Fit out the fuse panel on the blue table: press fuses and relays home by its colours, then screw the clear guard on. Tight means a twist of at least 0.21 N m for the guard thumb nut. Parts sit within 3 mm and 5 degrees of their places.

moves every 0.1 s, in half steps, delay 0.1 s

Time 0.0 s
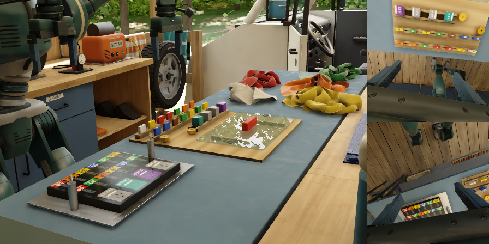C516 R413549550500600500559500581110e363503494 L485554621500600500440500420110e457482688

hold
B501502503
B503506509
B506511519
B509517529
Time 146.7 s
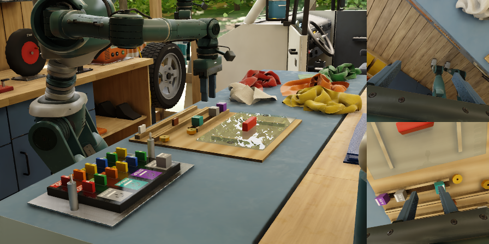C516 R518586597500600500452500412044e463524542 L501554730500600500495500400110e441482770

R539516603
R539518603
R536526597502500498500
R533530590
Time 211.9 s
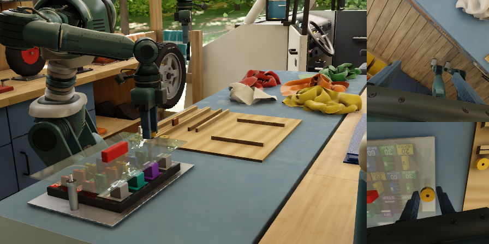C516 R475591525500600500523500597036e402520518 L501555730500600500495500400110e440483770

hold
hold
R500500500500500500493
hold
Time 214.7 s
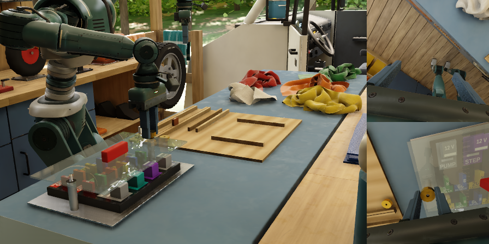C516 R475591525500600500446500416028e402520518 L501555730500600500495500400110e441483770

R502500500500616500500
R502500500500614500500
R502500500500614500500
R502500500500614500500e500508500 Le500500502
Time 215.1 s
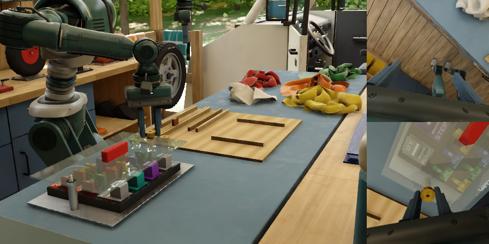C516 R475591525500600500402500482028e402520518 L501555730500600500495500400110e441483770

R502500500500614500500
R502500500500616500500
R502500500500616500500
R502500500500614500500
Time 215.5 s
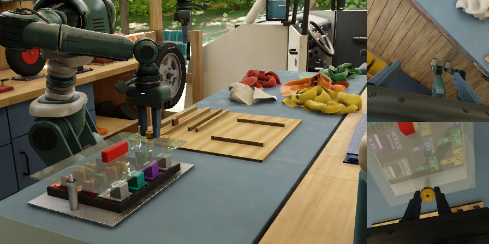C516 R475591525500600500420500560028e402520518 L501554730500600500495500400110e441483770

R500500500500590500500
R500500500500548500500
hold
hold
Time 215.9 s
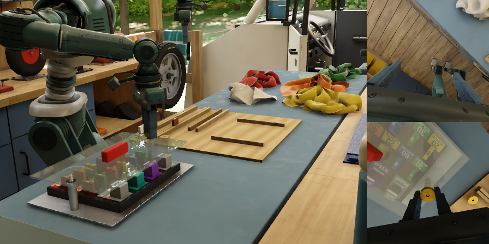C516 R475591525500600500460500592028e402520518 L501555730500600500495500400110e441483770

hold
R502500500500500500510
R500500500500500500508
R500500500
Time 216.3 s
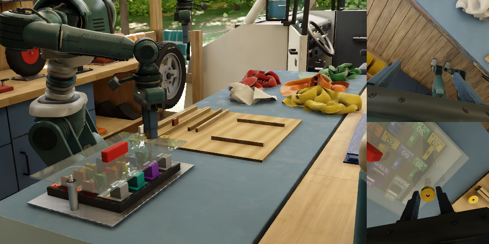C516 R476591525500600500460500592038e402520518 L501555730500600500495500400110e441483770

hold
R500500500500474500500
R500500500500430500500
R500500500500398500500
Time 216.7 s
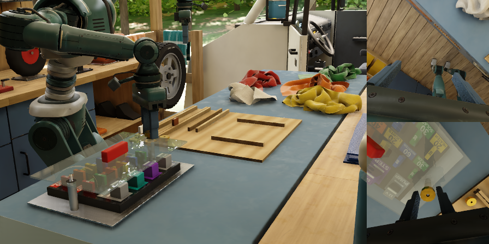C516 R475591525500600500449500586036e402520518 L502555730500600500495500400110e441483770

R500500500500388500500
R500500500500386500500
R500500500500386500500
R500500500500386500500
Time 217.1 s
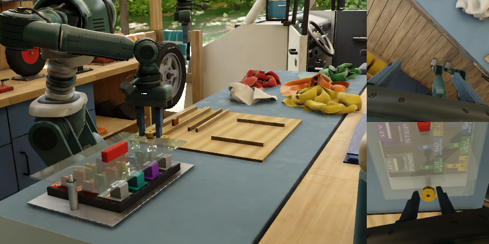C516 R475591525500600500403500523036e402520518 L501555730500600500495500400110e441483770

R500500500500386500500
R500500500500386500500
R500500500500386500500
R500500500500386500500
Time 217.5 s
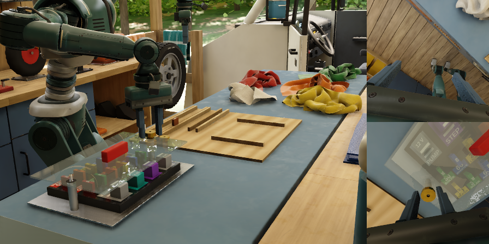C516 R475591525500600500417500445036e402520518 L501555730500600500495500400110e441483770

R500500500500384500500
R500500500500384500500
R500500500500386500500e498506500
R500500500500386500500 Le500496498
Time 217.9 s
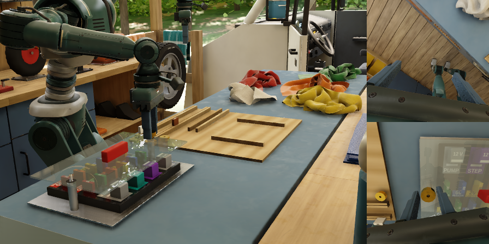C516 R475591525500600500485500401036e402520518 L501555730500600500495500400110e441483770

R500500500500386500500e498504500 Le502494498
R500500500500386500500
R500500500500386500500
R498500500500386502500
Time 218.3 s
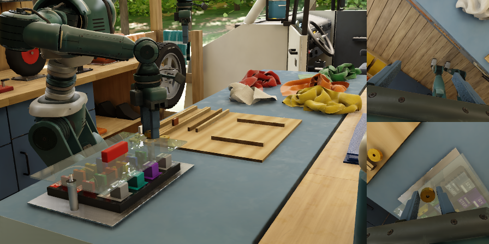C516 R476591525500600500562500421036e402520518 L501555730500600500495500400110e441483770

R500500500500386500500
R500500500500386500500
R500500500500386500500
R500500500500386502500
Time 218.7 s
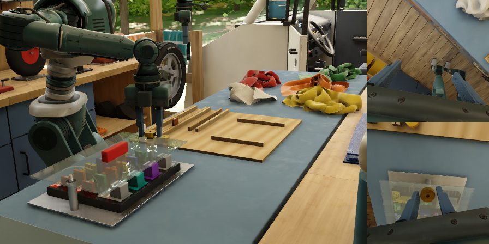C516 R475591525500600500600500492036e402520518 L501555730500600500495500400110e441483770

R500500500500386502500
R500500500500386500500
R500500500502386500500
R500500500500384500500
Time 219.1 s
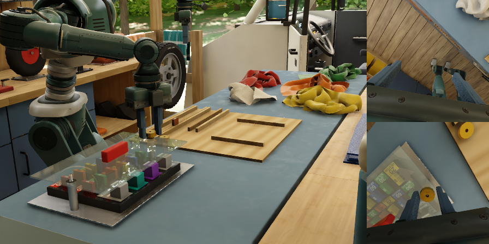C516 R475591525500600500574500567036e402520518 L502555730500600500495500400110e441483770

R500500500500384500500
R500500500500410500500
R500500500500454500500
hold
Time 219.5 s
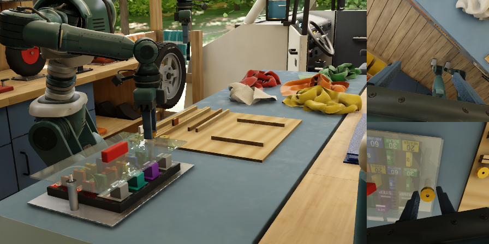C516 R475591525500600500513500599036e402520518 L501555730500600500495500400110e441483770

hold
R500500500500502500493
hold
hold
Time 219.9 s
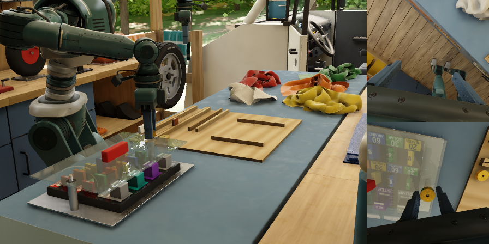C516 R475591525500600500511500599030e402520518 L501555730500600500495500400110e441483770

R500500500500500500493
hold
R500500500500500500493
R500500500500524500504
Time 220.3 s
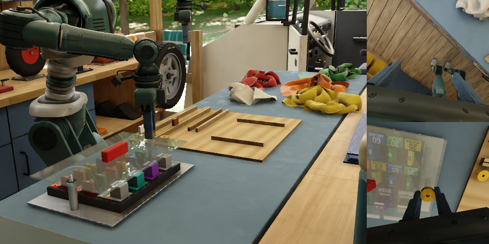C516 R475591525500600500511500599028e402520518 L501555730500600500495500400110e441483770

R500500500500568500500
R500500500500600500500
R500500500500612500500
R500500500500614500500e500506498
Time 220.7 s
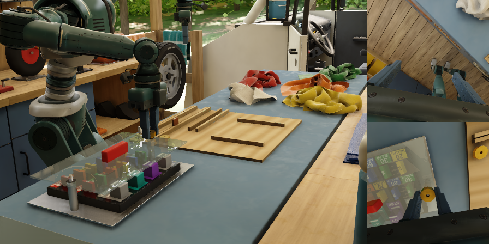C516 R475591525500600500558500581028e402520518 L501555730500600500495500400110e441483770

R500500502500616500500
R500500502500616500500
R500500502500614500500
R500500502500614500500
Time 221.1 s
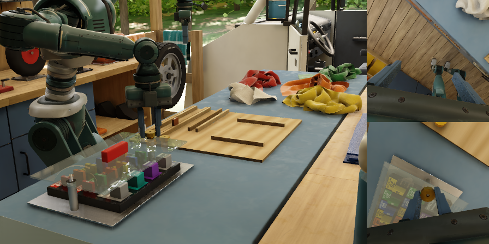C516 R475591525500600500599500512028e402520518 L501554730500600500495500400110e440483770

R502500502500614500500
R502500502500614500500
R502500502500614500500
R502500502500614500500
